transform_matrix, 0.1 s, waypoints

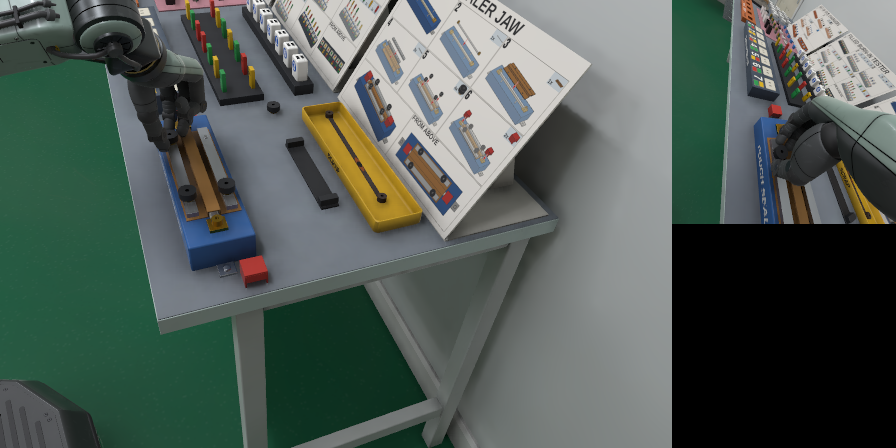R 550 33 876, 1 -1 -100, 69 73 0, 25, tips 19 34 148, 30 79 150, 8 78 149, -13 48 80. Base. Camera 375 -690 1361, 42 60 -68, 86 -51 7
matrix: -0.726 0.688 0.006 0.550 0.688 0.726 -0.005 0.033 -0.008 0.000 -1.000 0.876; gripper: 0.025; thumb: 0.019 0.034 0.148; index: 0.030 0.079 0.150; middle: 0.008 0.078 0.149; ring: -0.013 0.048 0.080
base: 0.000 0.000 0.000

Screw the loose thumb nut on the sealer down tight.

matrix: -0.914 0.407 -0.004 0.550 0.407 0.914 -0.001 0.032 0.004 -0.003 -1.000 0.876; gripper: 0.024; thumb: 0.018 0.034 0.148; ring: -0.013 0.048 0.079
